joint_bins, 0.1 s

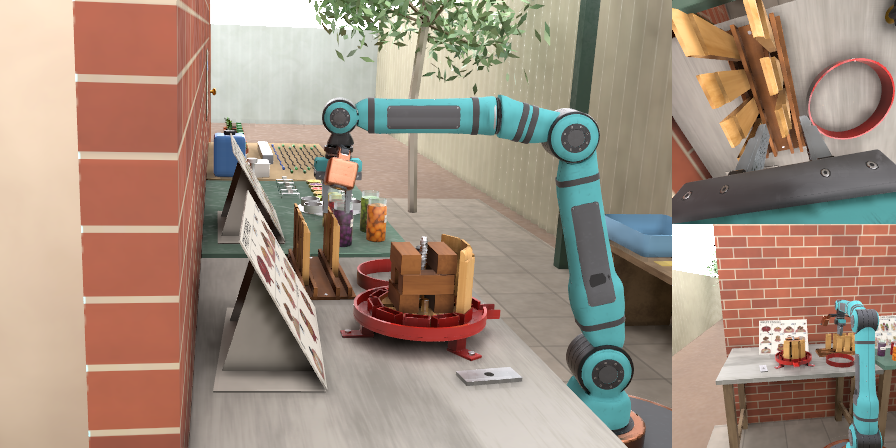R joints 13 9 83 0 88 -98, 731 -155 180, 0 0 -100, -100 8 0, 42. Camera 1168 1720 594, -22 -95 -23, -98 22 4

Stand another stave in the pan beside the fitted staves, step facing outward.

128 128 130 128 126 128 98
